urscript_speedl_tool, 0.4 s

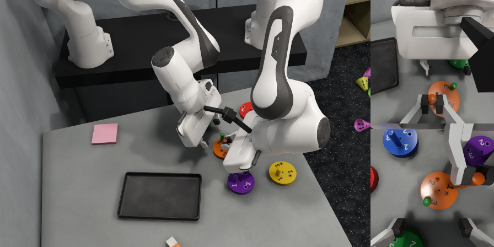R 10 910 744, 41 89 -20, -42 -1 -91, 80. L 56 880 678, -76 54 36, 42 -1 91, 10. Camera 956, -5 76 65, 100 7 0

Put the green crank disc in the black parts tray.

speedl(in_tool([-0.133, -0.094, -0.102, 0.13, 0.14, -0.21]), a=5) # right
rq_move(0) # right
speedl(in_tool([0.165, -0.071, 0.009, 0.18, -0.01, -0.11]), a=5) # left
rq_move(255) # left
